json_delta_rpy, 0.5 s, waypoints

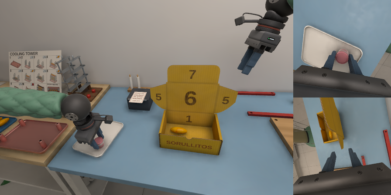R 877 -296 1072, -15 30 -94, 99 7 -13, 40. L 641 218 831, 18 2 -98, -98 -8 -18, 39. Camera 304 -144 1310, 78 30 -55, 30 -95 -9

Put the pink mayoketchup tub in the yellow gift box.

{"right": {"position": {"x": -0.4, "y": -0.2, "z": 0.3}}, "left": {"position": {"x": 40.2, "y": -54.3, "z": 85.6}, "rotation": {"roll": 0.0, "pitch": 0.1, "yaw": 0.0}, "grip": 0.34}}
